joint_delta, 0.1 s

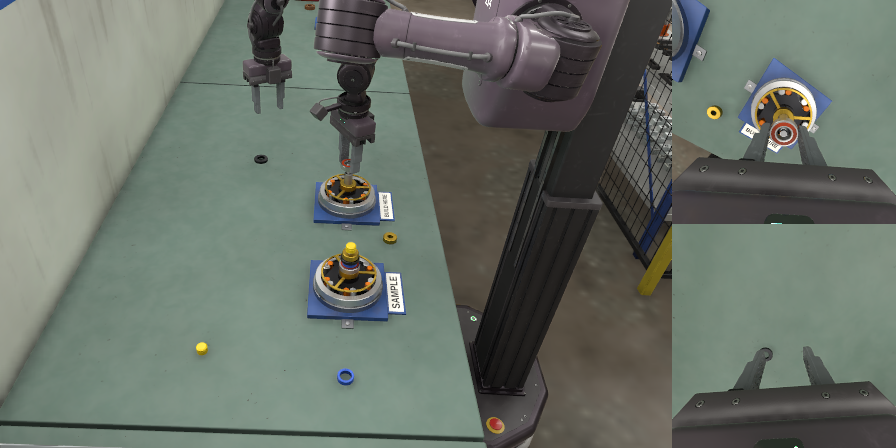R joints 100 36 -120 76 -68 14 8, 567 -264 120, 0 0 -100, -85 -53 0, 52. L joints 98 7 -111 107 -69 2 40, 357 -25 117, 0 0 -100, 52 -85 0, 38. Torso joints 769. Base. Camera 377 1003 762, 0 -78 -62, -100 -4 5

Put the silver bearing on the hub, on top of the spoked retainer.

L488497490491508489493462 B500500500
